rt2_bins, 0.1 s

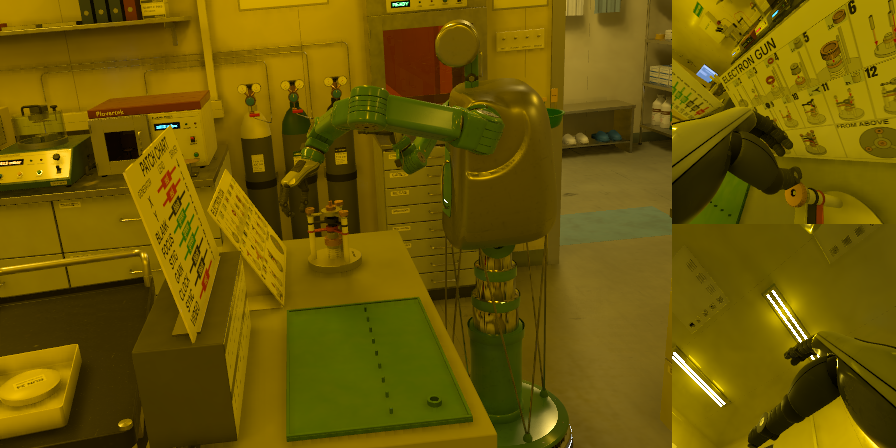R 377 -251 347, 93 0 36, -36 0 93, 96, tips 15 -12 123, 21 106 124, 4 106 125. L 548 200 173, -1 0 -100, -64 -76 1, 28, tips 16 -29 123, 24 -72 126, 7 -72 125. Base. Camera 210 1930 702, 13 -94 -31, -99 -11 -8

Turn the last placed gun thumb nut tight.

0 128 128 128 128 128 128 0 128 128 128 128 128 128 128 128 128 124 126 128 128 128 128 161 128 129 128 128 128 128 128 128 128 128 128 128
